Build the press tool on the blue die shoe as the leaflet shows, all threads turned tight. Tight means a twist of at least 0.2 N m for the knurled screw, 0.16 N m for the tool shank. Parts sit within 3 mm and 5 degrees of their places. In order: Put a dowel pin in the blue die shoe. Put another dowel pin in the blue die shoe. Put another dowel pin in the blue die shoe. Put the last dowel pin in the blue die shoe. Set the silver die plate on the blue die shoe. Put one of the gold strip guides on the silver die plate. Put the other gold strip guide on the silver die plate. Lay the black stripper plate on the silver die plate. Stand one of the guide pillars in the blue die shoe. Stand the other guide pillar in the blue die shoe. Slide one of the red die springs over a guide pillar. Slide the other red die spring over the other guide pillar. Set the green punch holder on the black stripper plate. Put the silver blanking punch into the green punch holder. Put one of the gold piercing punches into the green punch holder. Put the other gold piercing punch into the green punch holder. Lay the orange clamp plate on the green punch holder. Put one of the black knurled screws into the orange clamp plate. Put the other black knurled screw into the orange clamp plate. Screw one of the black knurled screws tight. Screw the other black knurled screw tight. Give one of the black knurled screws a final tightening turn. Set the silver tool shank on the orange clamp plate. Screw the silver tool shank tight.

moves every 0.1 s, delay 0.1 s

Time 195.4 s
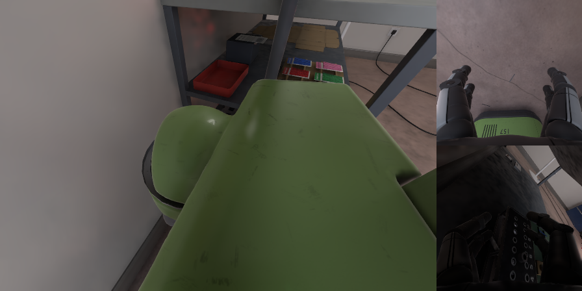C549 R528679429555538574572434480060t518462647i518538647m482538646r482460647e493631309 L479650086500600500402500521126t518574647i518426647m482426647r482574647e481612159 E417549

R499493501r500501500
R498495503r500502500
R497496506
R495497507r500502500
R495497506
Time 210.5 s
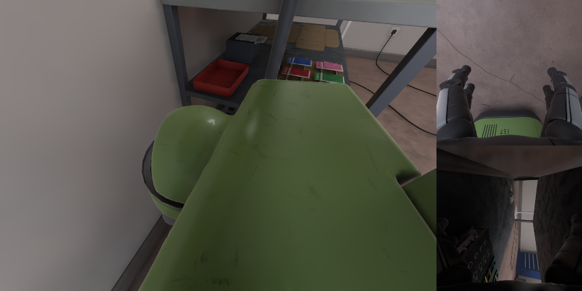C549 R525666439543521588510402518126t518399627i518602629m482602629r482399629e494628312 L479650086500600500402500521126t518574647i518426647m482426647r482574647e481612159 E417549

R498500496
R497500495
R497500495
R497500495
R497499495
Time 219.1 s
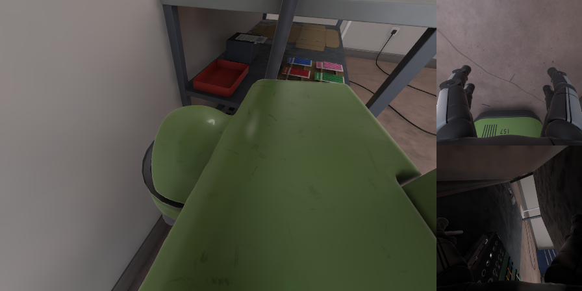C549 R522665435540519590536407503126t518399627i518602629m482602629r482398629e494631306 L479650086500600500402500521126t518574647i518426647m482426647r482574647e481612159 E417549

R505494493505501503500
R503496496503501502500
R501498498
hold
hold
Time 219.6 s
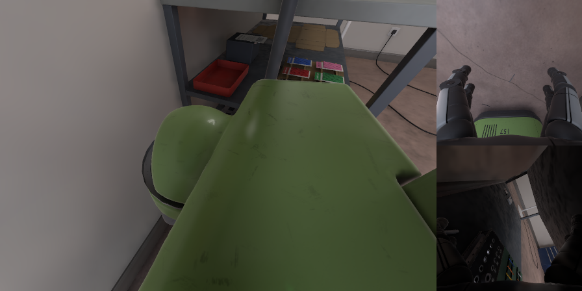C549 R523663433541515590540408497126t518399627i518602629m482602629r482398629e494633302 L479650086500600500402500521126t518574647i518426647m482426647r482574647e481612159 E417549

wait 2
Rt500503503i500496503m500496503r500503503
Rt500512510i500487510m500487510r500512509
Rt500521516i500478515m500478515r500522515
Rt500523516i500476515m500476515r500525515
Rt500517510i500482510m500482510
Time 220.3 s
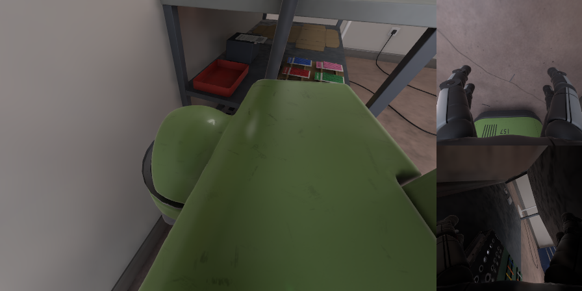C549 R523663433541515590540408497126t518414639i518588639m482588639r482412639e494633302 L479650086500600500402500521126t518574647i518426647m482426647r482574647e481612159 E417549

hold
Rt500503501
hold
R500500500t500502500i500496500m500496500r500504500
R500501501501500502500t500508500i500491500m500491500r500509500
R499501501501500504500t500511500i500488500m500487500r500512500
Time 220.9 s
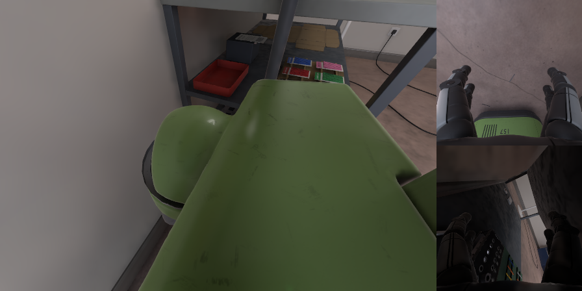C549 R523663433541515590540408497126t518427647i518574646m482574646r482426646e494633302 L479650086500600500402500521126t518574647i518426647m482426647r482574647e481612159 E417549

R498501501501500504500t500511500i500488500m500488500r500512500
R497502501502500504500t500508500i500488500m500488500r500512500
R498501501502500504500t500506500i500488500m500488500r500512500
R498502501501500505500t500505500i500488500m500488500r500512500
R498501501501500505500t500506500i500488500m500488500r500512500
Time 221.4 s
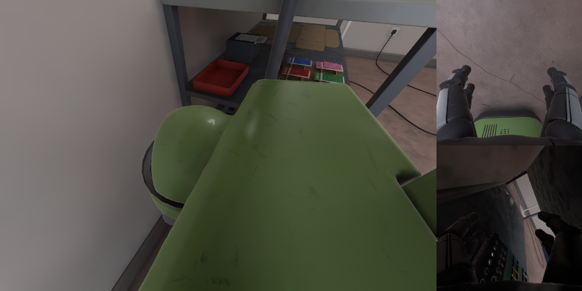C549 R522664433540515590546411494101t518441647i518557647m482557647r482443647e494633303 L479650086500600500402500521126t518574647i518426647m482426647r482574647e481612159 E417549

R498501501502500504500t500507500i500488500m500488500r500512500
R498502501502500504500t500508500i500488500m500488500r500512500
R498502501501501504500t500509500i500488500m500488500r500512500
R498501501501501505500t500509500i500488500m500488500r500512500
R498501501502500505500t500509500i500488500m500488500r500512500
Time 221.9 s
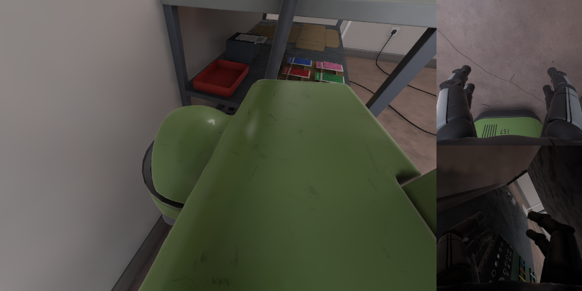C549 R521665434539516591554416492070t518452647i518538647m482538647r482462647e494634303 L479650086500600500402500521126t518574647i518426647m482426647r482574647e481612159 E417549

R498501501502500504500t500509500i500488500m500488500r500512500
R498501501502500504500t500512500i500488500m500488500r500512500
R498501501501500504500t500512500i500489500m500489500r500511500
R498502501501500505500t500512500i500495500m500495500r500505500
R497504500502502509500t500513500i500496500m500496500r500504500
